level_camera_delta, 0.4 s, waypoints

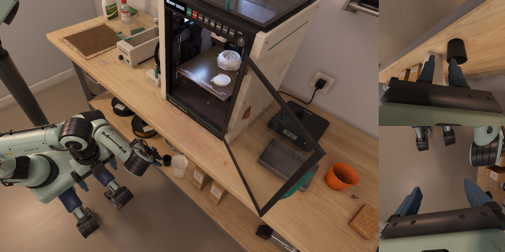R -245 673 329, 0 100 0, 68 0 73, 94. L -100 1214 699, 54 84 5, 1 -7 100, 32. Camera 1558, 5 77 63, 100 -7 0

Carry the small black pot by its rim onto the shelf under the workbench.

L482493419500500500540
